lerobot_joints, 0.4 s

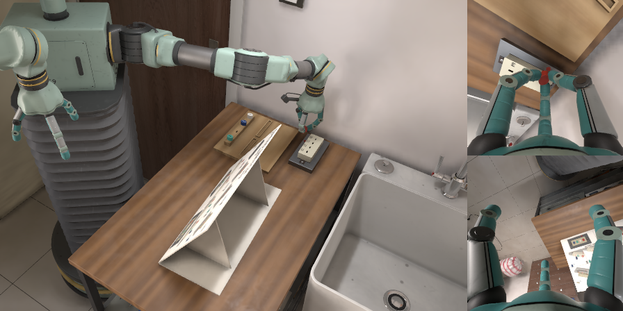R joints 108 10 -77 103 -112 125 143, 383 23 1175, 0 0 -100, 0 100 0, 142, tips 0 -82 147, 71 41 147, -71 41 147. L joints 102 52 103 71 50 85 57, 130 767 946, -1 -1 -100, -93 -38 2, 13, tips 0 14 146, 14 -8 146, -12 -7 146. Torso joints 405. Base. Camera 1175 326 1853, -71 13 -70, 13 99 6
{"right_j1.pos": 108.4, "right_j2.pos": 10.3, "right_j3.pos": -77.3, "right_j4.pos": 103.4, "right_j5.pos": -112.4, "right_j6.pos": 125.2, "right_j7.pos": 143.2, "right_grip.pos": 100, "right_thumb_x.pos": 0.0, "right_thumb_y.pos": -81.8, "right_thumb_z.pos": 146.7, "right_index_x.pos": 70.7, "right_index_y.pos": 40.8, "right_index_z.pos": 146.7, "right_middle_x.pos": -70.7, "right_middle_y.pos": 40.8, "right_middle_z.pos": 146.7, "left_j1.pos": 102.1, "left_j2.pos": 52.3, "left_j3.pos": 102.7, "left_j4.pos": 71.2, "left_j5.pos": 49.7, "left_j6.pos": 85.5, "left_j7.pos": 57.2, "left_grip.pos": 9, "left_thumb_x.pos": 0.0, "left_thumb_y.pos": 13.7, "left_thumb_z.pos": 145.9, "left_index_x.pos": 13.7, "left_index_y.pos": -7.7, "left_index_z.pos": 146.0, "left_middle_x.pos": -11.7, "left_middle_y.pos": -6.7, "left_middle_z.pos": 145.6, "t1.pos": 405.5, "forward.pos": 0.0, "left.pos": 0.0, "turn_left.pos": 0.0}

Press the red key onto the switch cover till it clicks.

{"right_j1.pos": 108.4, "right_j2.pos": 10.5, "right_j3.pos": -77.4, "right_j4.pos": 103.4, "right_j5.pos": -112.4, "right_j6.pos": 125.2, "right_j7.pos": 143.1, "right_grip.pos": 100, "right_thumb_x.pos": 0.0, "right_thumb_y.pos": -81.8, "right_thumb_z.pos": 146.7, "right_index_x.pos": 70.7, "right_index_y.pos": 40.8, "right_index_z.pos": 146.8, "right_middle_x.pos": -70.7, "right_middle_y.pos": 40.8, "right_middle_z.pos": 146.8, "left_j1.pos": 95.7, "left_j2.pos": 59.5, "left_j3.pos": 106.6, "left_j4.pos": 51.6, "left_j5.pos": 47.2, "left_j6.pos": 89.9, "left_j7.pos": 66.6, "left_grip.pos": 0, "left_thumb_x.pos": 0.0, "left_thumb_y.pos": -1.0, "left_thumb_z.pos": 138.2, "left_index_x.pos": -6.3, "left_index_y.pos": 4.3, "left_index_z.pos": 133.1, "left_middle_x.pos": 6.0, "left_middle_y.pos": 1.8, "left_middle_z.pos": 134.7, "t1.pos": 405.5, "forward.pos": 0.0, "left.pos": 0.0, "turn_left.pos": 0.0}
